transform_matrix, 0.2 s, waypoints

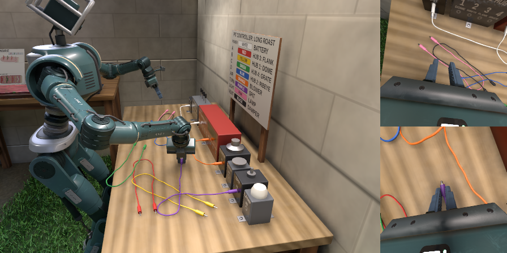R 491 -242 17, 7 40 -91, 98 -18 0, 11. L 437 313 136, 41 0 -91, 0 -100 0, 26. Base. Camera 367 -1172 579, 15 90 -40, 99 -16 1
right matrix: 0.164 0.984 0.074 0.491 0.897 -0.180 0.403 -0.242 0.410 0.000 -0.912 0.017; gripper: 0.011
left matrix: 0.913 0.003 0.407 0.437 0.004 -1.000 -0.002 0.313 0.407 0.003 -0.913 0.136; gripper: 0.026
base: 0.000 0.000 0.000

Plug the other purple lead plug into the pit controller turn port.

right matrix: 0.159 0.985 0.072 0.491 0.898 -0.175 0.403 -0.242 0.410 0.001 -0.912 0.047; gripper: 0.000
left matrix: 0.912 -0.003 0.409 0.437 0.001 -1.000 -0.008 0.313 0.409 0.008 -0.912 0.136
